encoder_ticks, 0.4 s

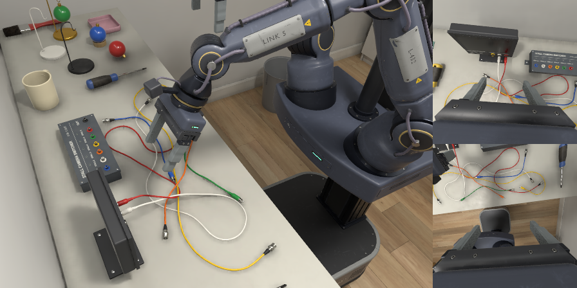R joints -10 10 14 80 -21 98 23, 405 -186 1146, 0 0 -100, 0 -100 0, 110. L joints -51 48 -39 79 -5 41 28, 609 20 982, 50 2 -87, 5 -100 0, 80. Torso joints 459. Base. Camera 747 507 1521, -34 -61 -72, -89 45 4
1930,2165,2208,2959,1811,3164,2309,110,1471,2589,1608,2947,1989,2509,2366,80,459,0,0,2048

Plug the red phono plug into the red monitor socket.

1930,2164,2208,2960,1811,3164,2310,110,1465,2586,1606,2949,1987,2514,2368,80,459,0,0,2048
